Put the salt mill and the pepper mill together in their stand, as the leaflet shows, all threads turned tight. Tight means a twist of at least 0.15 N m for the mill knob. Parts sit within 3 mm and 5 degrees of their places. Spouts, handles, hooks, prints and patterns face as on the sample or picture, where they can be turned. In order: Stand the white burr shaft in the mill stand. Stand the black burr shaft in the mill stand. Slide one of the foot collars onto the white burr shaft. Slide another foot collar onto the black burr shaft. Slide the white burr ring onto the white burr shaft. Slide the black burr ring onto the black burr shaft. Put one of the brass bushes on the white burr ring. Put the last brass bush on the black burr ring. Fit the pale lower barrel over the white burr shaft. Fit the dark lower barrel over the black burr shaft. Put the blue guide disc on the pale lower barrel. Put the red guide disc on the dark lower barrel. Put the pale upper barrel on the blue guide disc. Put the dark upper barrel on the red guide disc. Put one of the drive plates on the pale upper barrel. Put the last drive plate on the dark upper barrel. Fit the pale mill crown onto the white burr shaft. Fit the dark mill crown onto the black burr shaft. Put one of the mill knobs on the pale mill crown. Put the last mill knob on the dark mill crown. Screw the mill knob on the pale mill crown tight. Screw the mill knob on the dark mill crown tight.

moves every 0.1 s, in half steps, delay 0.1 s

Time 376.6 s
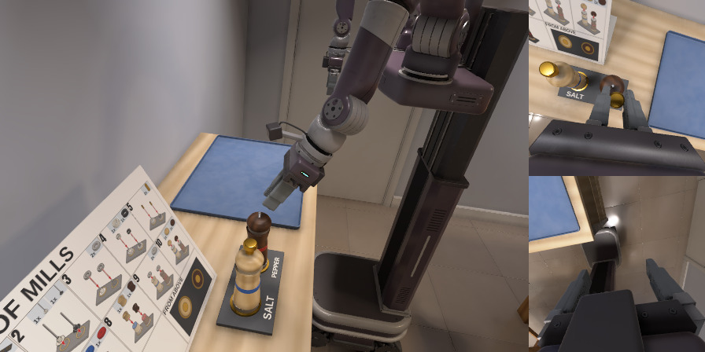C531 R573593571499600500515500599094e580467570 L510600388450587504507500600024e564492414

L482508496
L493508500
L501508502
L504508502
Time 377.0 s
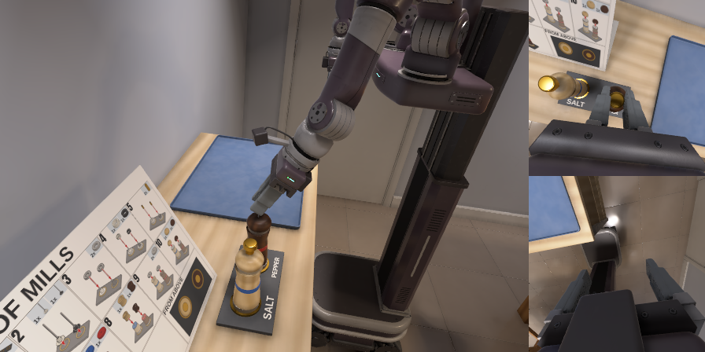C531 R572593571499600500515500599094e580467570 L506602387450587504507500600024e562494413

L503506500
L501502502
hold
hold
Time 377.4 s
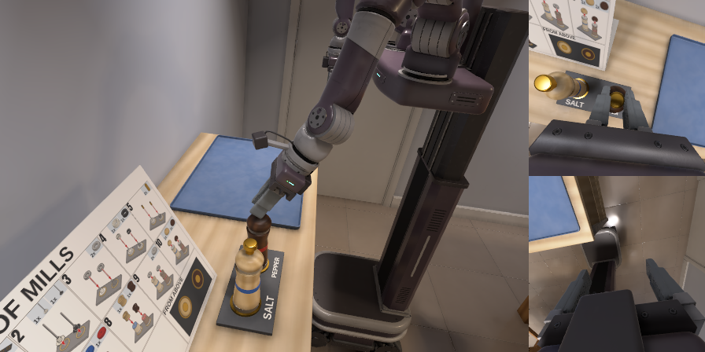C531 R573593571499600500515500599094e580467570 L506603387450587504507500600024e562496413

L503498500498500501510
hold
L501498502
hold
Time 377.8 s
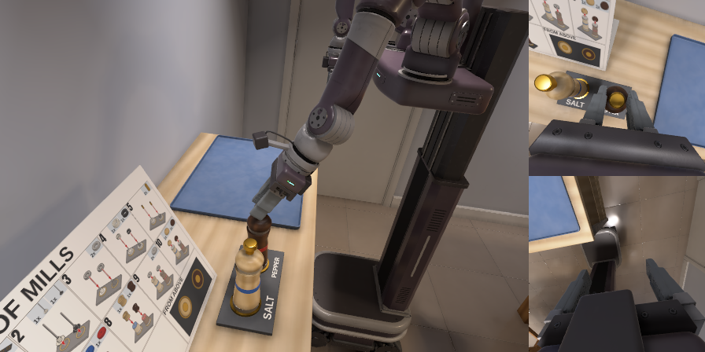C531 R573593571499600500515500599094e580467570 L506604387450586503507501600034e562496413

L502488503
L504470502
L504460502
L502462503
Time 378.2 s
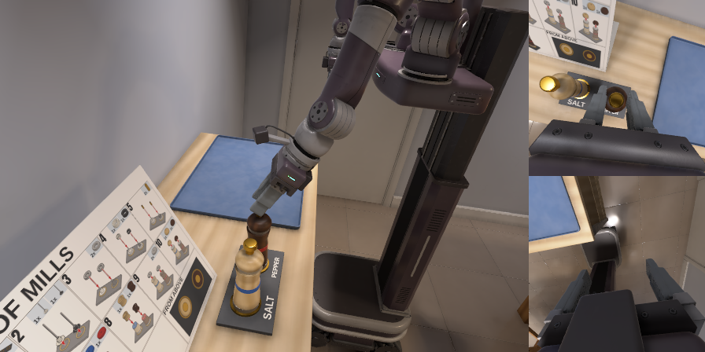C531 R573593571499600500515500599094e580467570 L506600387450586503507501600034e562494414

L502474503
L501486502
hold
hold
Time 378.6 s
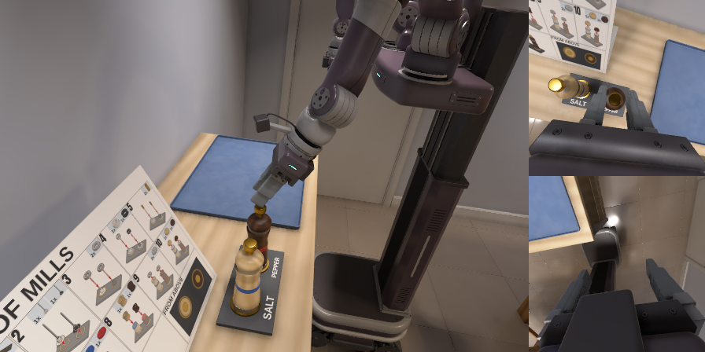C531 R573593571499600500515500599094e580467570 L506596387450586503507501600034e563489415

hold
B500504500
B500516500
B500530500
L502504489503500500500 B500538499
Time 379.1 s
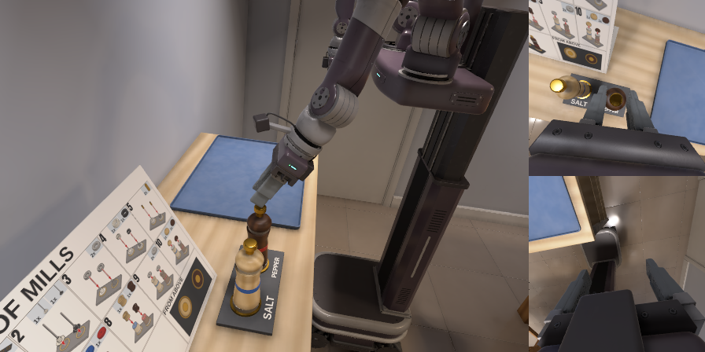C531 R572594570499600499515501599094e579467567 L505595386450586503507501600034e563490412

B500537499
B500526500
L501492509
hold
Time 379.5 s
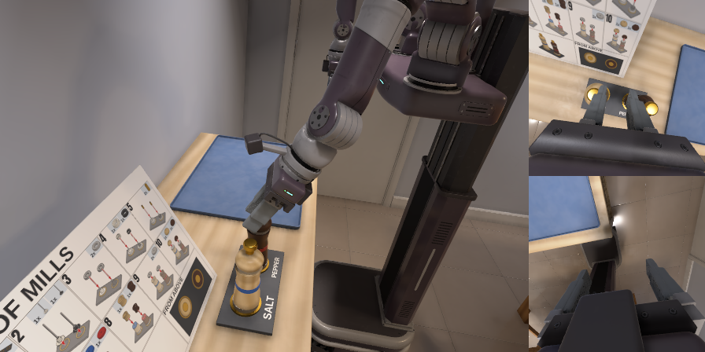C531 R570593551500600501515499599094e577467553 L503597367450586505507499600034e561489397

hold
hold
hold
hold
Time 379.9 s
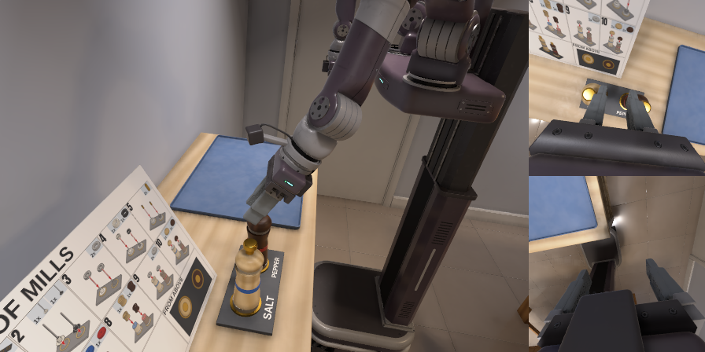C531 R571594557499600499515501599094e577467554 L503594373449586503508501600034e561489398

hold
hold
hold
hold
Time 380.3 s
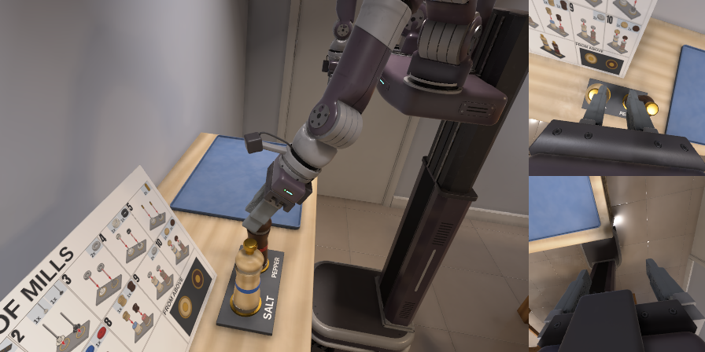C531 R570593554499600500515500599094e577467553 L503596370450586504508500600034e561489398

L504500495504492492506
L504506485510482483500
R500498497 L503508483511478477500
L504506485507478475500
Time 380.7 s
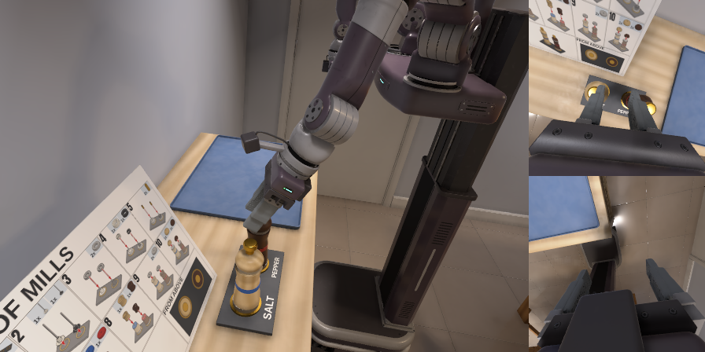C531 R570593554499600500515500599094e577467553 L503596369456590504499495600040e558490396

L505502487507476475500
L506502488505476477500
L507502485504474475500
L508504484503474473500
